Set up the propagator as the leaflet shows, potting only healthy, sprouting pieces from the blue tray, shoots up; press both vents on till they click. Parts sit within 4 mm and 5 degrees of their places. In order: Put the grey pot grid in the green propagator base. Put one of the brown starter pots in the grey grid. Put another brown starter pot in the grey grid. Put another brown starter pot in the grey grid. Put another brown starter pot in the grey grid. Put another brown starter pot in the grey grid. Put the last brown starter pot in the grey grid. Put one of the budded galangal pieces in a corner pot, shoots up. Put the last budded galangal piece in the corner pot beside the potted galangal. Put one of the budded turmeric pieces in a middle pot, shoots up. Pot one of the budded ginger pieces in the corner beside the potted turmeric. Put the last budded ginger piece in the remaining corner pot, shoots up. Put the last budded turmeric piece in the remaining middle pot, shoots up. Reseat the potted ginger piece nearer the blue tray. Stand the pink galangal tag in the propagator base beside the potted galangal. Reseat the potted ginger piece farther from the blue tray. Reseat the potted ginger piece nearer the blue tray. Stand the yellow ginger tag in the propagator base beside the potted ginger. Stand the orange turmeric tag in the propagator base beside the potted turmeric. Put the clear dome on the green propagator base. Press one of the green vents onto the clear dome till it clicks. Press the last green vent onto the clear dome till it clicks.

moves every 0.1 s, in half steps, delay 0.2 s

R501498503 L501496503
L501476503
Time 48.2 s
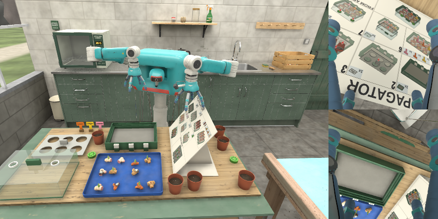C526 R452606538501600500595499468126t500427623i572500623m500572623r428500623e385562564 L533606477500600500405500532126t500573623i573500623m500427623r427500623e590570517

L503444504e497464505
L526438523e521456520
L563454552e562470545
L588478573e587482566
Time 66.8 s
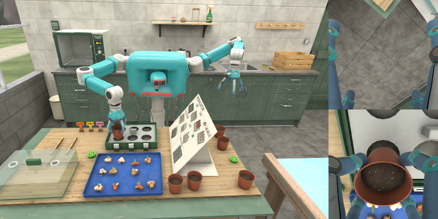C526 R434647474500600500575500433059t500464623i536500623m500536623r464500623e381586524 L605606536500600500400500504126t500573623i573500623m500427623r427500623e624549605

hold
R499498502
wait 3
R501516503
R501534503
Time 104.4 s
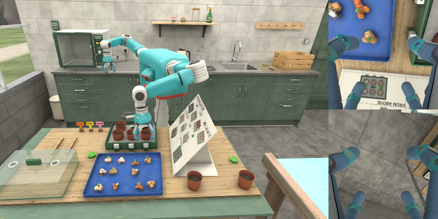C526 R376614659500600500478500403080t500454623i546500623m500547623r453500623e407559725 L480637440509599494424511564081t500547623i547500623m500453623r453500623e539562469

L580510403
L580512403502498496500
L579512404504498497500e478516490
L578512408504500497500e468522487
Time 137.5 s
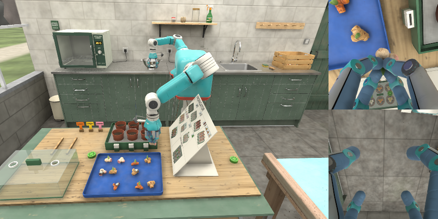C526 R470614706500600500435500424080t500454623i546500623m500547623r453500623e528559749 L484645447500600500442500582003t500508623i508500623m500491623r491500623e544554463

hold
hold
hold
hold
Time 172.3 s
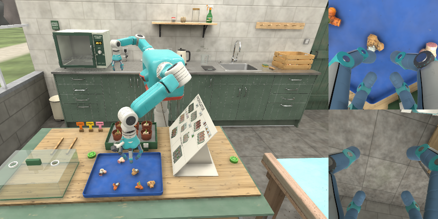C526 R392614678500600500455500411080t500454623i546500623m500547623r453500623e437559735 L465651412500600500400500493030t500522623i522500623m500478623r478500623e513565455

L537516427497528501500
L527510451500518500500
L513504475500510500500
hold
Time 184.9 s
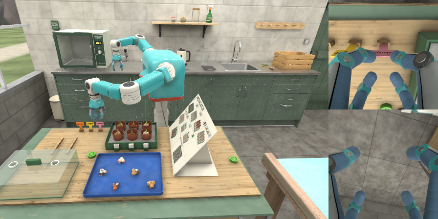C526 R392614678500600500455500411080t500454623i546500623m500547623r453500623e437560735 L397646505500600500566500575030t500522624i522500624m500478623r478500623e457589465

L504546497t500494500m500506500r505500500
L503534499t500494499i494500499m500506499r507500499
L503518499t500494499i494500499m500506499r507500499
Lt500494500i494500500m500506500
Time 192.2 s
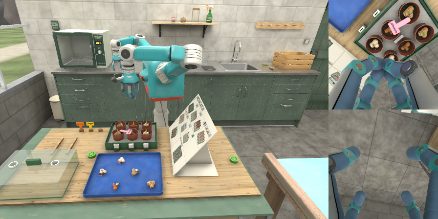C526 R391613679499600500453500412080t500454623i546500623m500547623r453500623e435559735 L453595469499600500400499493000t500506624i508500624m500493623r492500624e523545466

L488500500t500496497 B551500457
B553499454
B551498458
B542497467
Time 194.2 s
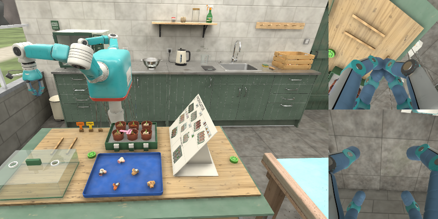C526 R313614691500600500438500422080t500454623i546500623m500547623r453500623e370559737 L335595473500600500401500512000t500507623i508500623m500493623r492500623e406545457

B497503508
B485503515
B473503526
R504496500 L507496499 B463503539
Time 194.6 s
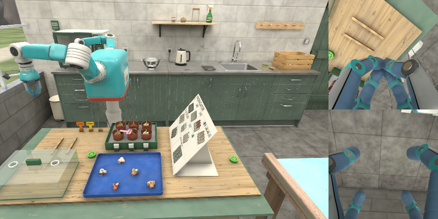C526 R311614690500600500440500420080t500454623i546500623m500547623r453500623e367559737 L338595472500600500401500510000t500506623i508500623m500493623r492500623e410545458

B455502553
R503496499 L507498499 B447502565
B441501575
B437501584
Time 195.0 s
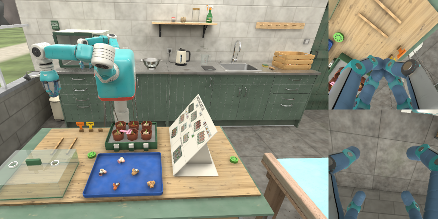C526 R321614683500600500448500415080t500454623i546500623m500547623r453500623e371560736 L370595469500600500400500500000t500506623i508500623m500493623r492500623e442545463

B435501589
R502498501 L504496502 B435501591
B436500593
R500498500 B441501590
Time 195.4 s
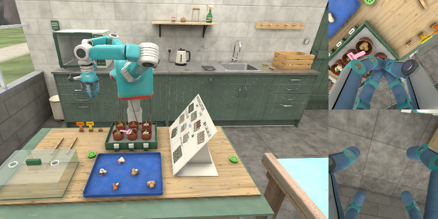C526 R335614673500600500463500407080t500454623i546500623m500547623r453500623e375560734 L421595471500600500402500483000t500506623i508500623m500493623r492500623e493545477

Lt500497497 B446501585
B453500577
B461500567
R498500504 Lt500496498 B471501553
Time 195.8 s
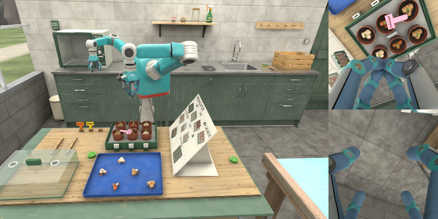C526 R347613662499600500480500402080t500454623i546500623m500547623r453500623e375560729 L467595479500600500406500466000t500507622i508500623m500493623r492500623e536545497

L492500498 B482500542
R496500498 B492500529
Lr504500497 B499499518
Lr504500498 B502499519
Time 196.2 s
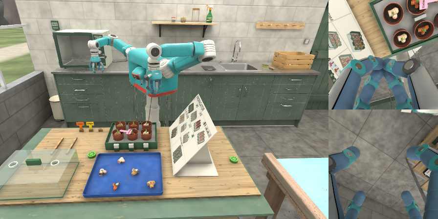C526 R351614655499600500490500401080t500454623i546500623m500547623r453500623e373560724 L487595483500600500410500457000t500507622i508500623m500493623r492500623e555545508

L499496502 B503500526
B504500534
B505501543
B506502552
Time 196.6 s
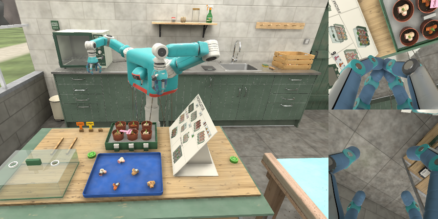C526 R347614645499600500497500400080t500454623i546500623m500547623r453500623e363560716 L496595485500600500413500450000t500507622i508500623m500493623r492500623e562545514

L500498500 B507503560
L502498501 B508504565
B508505566
L502498501 B509507569
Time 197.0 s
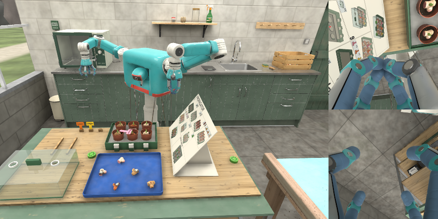C526 R341614620499600500516500401080t500454623i546500623m500547623r453500623e344560692 L518595490500600500424500435000t500507622i508500623m500493623r492500623e576545531

B510508571
R501498498 B510510570
Li496500498 B509511569
B508513566
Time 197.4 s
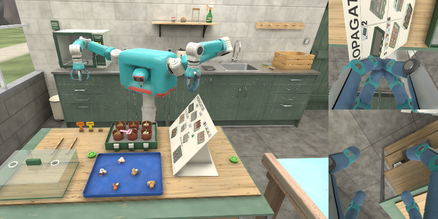C526 R340614587500600500539500408080t500454623i546500623m500547623r453500623e326560658 L542595502500600500441500419000t500507622i508500623m500493623r492500623e590545556

B508516560
B507517555
B506519545
L500498500 B504520541
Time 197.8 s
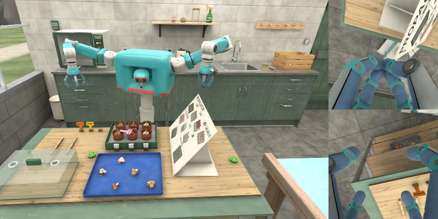C526 R346614556499600500558500418080t500454623i546500623m500547623r453500623e317560622 L562595517500600500461500408000t500507622i508500623m500493623r492500623e596545581

L499496502 B503522530
B502523520
R500498500 B500524513
B498525505
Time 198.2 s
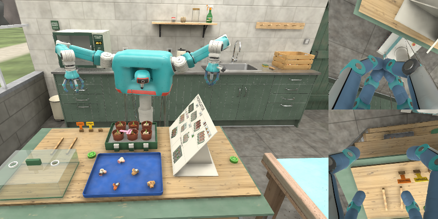C526 R353614538499600500568500427080t500454623i546500623m500547623r453500623e315560600 L572595528500600500473500404000t500507622i508500623m500493623r492500623e597545595

L498496504
R502496505
hold
R500498500
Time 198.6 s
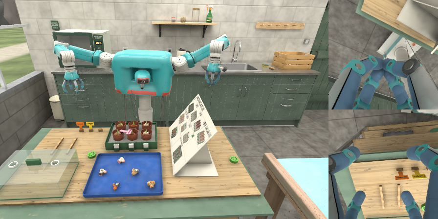C526 R353614537500600500569500427080t500454623i546500623m500547623r453500623e315559598 L572595528500600500474500403000t500507622i508500623m500493623r492500623e597545595

hold
hold
hold
hold
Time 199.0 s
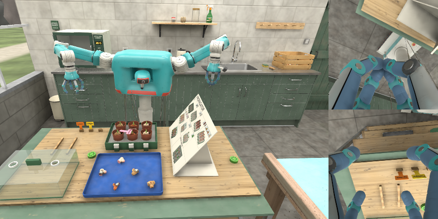C526 R353614537500600500569500427080t500454623i546500623m500547623r453500623e315559599 L572595528500600500474500403000t500507622i508500623m500493623r492500623e597545595

B500500500
Rt500497501i506500501m500503501r494500501
Rt500489502i517500500m500511502r479500500
R502496501t500481501i533500496m500519501r470500497 L502498508
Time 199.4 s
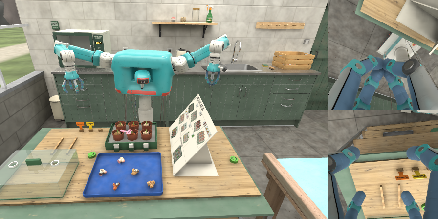C526 R352614536500600500568500427081t500453623i547500623m500547623r452500623e315559599 L571595526500600500473500404000t500507622i508500623m500493623r492500623e597545593

R504494505t500478499i540500488m500522499r466500491 L505496512
Ri533500486r474500490 Lm500504497
R499500497t500491498i518500489m500509498r482500490
Rt500497499i509500493r489500493
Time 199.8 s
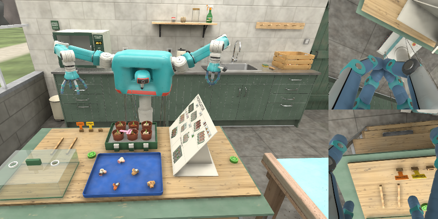C526 R353614537499600500568500427126t500430624i587500615m500569624r417500618e315560598 L572595528500600500474500404000t500507622i508500623m500493623r492500623e597545595

R500498504t500499500r491500493 L499498502r505500498
R502496505500498500500t500503500m500498500 Lm500505498
R520504493500484500500t500513500m500489500 L498498499
R547514473500464500500m500488500r499500499 L497498496
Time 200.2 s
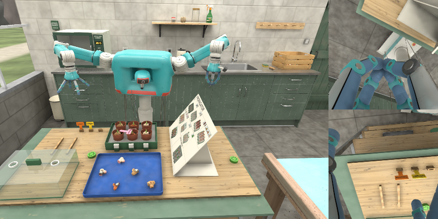C526 R353614537500600500569500428126t500428623i596500609m500572623r404500609e315560598 L572595528500600500474500403000t500507622i508500623m500493622r492500623e597545596

R576522453500446500500t500511500m500489500 L501498498
R593526439500434500500t500507500m500489500
R599528435500428500500t500505500m500489500
R602528435500428500500t500505500m500489500e553536378 L500498500
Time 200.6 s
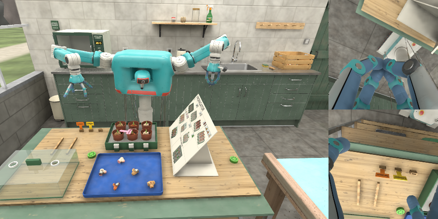C526 R368619527500600500591500458103t500442623i596500609m500558623r405500609e317567579 L572595528500600500474500403000t500507622i508500623m500493623r492500623e597545596

R600530434500428500500t500505500m500489500
R601530432498426499500t500507500m500489497
R600530434498428499500t500508500m500488493
R600530434498428499500t500508500m500488490
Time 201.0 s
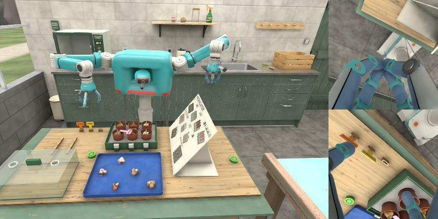C526 R390626512500600500599500513083t500449623i596500609m500544623r405500609e331575554 L572595528500600500474500403000t500507622i508500623m500493623r492500623e597545595

R601528432498426499500t500508498m500488490
R601528432498426499500t500507496m500489494
R600530434498428499500t500509493m500489497
R600530434498428499500t500512490m500494499
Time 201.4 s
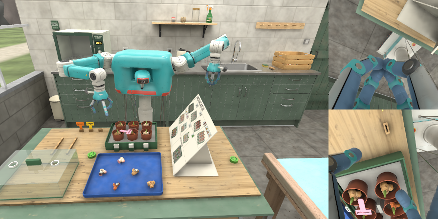C526 R412633497500600501577500564058t500459622i596500609m500530612r405500609e352581536 L572595528500600500474500403000t500507622i508500623m500493623r492500623e597545595

R597528434497430501500t500512492m500494500
R589524437497434501500t500509495
R570518451498448499500t500506498
R549512468498464499500t500505499
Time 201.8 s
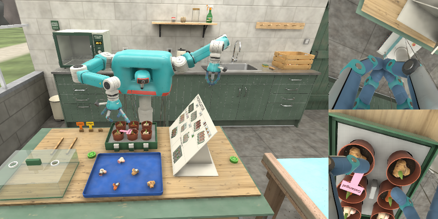C526 R434640483500600501534500594036t500472612i596500609m500522612r405500609e377585528 L572595528500600500474500403000t500507622i508500623m500493623r492500623e597545595

R526506482498480499500t500505500
Rt500504500
hold
hold
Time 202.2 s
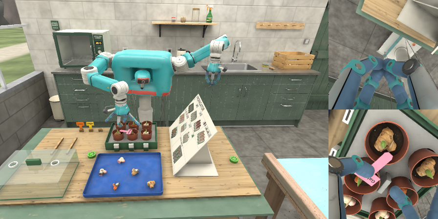C526 R441642478500600500516500599029t500478611i596500609m500521612r405500609e387586527 L572595528500600500474500403000t500507622i508500623m500493623r492500623e597545595

R501528498500500500500e504508502
R502556496
R501552498
R500534500
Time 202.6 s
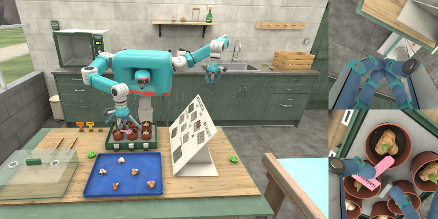C526 R441648477500600500516500599028t500479611i596500609m500521612r405500609e388588527 L572595528500600500474500403000t500507622i508500623m500493623r492500623e597545595

hold
R499502502
hold
hold
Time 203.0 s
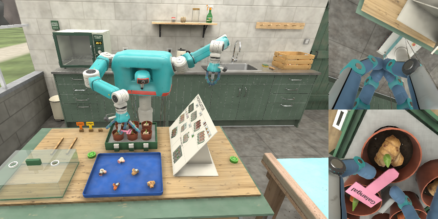C526 R441653477500600500517500599028t500479611i596500609m500521612r405500610e389591527 L572595528500600500474500403000t500507622i508500623m500493623r492500623e597545595

Rt500503500m500495500
Rt500504500m500494500
Rt500504500
Rt500504500m500494499
Rt500504500m500494499
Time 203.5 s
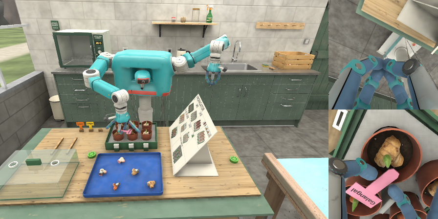C526 R441653477500600500517500599020t500483611i596500609m500516612r405500609e389591527 L572595528500600500474500403000t500507622i508500623m500493623r492500623e597545595

Rt500504500m500494500
Rt500504500m500500499
Rm500501500
Rt500501498i499500501m500496497r500500499
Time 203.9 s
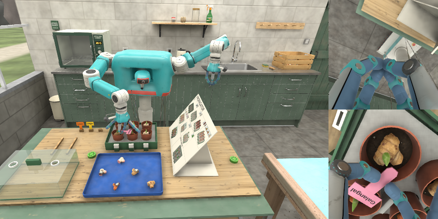C526 R441653477500600500517500599012t500487611i596500609m500512612r405500609e389591527 L572595528500600500474500403000t500507622i508500623m500493623r492500623e597545595

Rt500501498i495500504m500493497r502500502
Rt500500499m500495498r503500503
Ri495500504
Rt500502499i495500504r502500501
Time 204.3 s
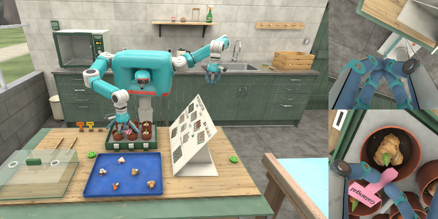C526 R441653477500600500517500599011t500486611i593500611m500511611r407500612e389591527 L572595528500600500474500403000t500507622i508500623m500493623r492500623e597545595

Ri495500503
Ri496500503r502500501
Rr504500503 Li495500497
R502492501
